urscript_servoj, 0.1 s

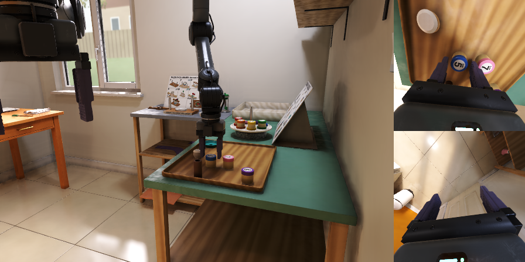R joints 6 2 21 93 -2 -99 -19, 442 -400 306, 0 0 -100, 0 100 0, 94. L joints -18 12 -33 77 -1 -55 -22, 192 143 53, 0 0 -100, 84 54 0, 51. Torso joints 778. Base. Camera 834 -465 374, -74 62 -26, 65 76 -2
servoj([0.1070, 0.0360, 0.3729, 1.6198, -0.0348, -1.7325, -0.3401]) # right
rq_move(0) # right
servoj([-0.3094, 0.2151, -0.5742, 1.3366, -0.0089, -0.9608, -0.3844]) # left
rq_move(115) # left
set_torso([0.778])
set_base([0.000, 0.000, 0.0000])

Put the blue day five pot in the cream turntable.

servoj([-0.2983, 0.2078, -0.5763, 1.3062, -0.0087, -0.9443, -0.3851]) # left
rq_move(114) # left
set_base([0.000, 0.000, 0.0001])
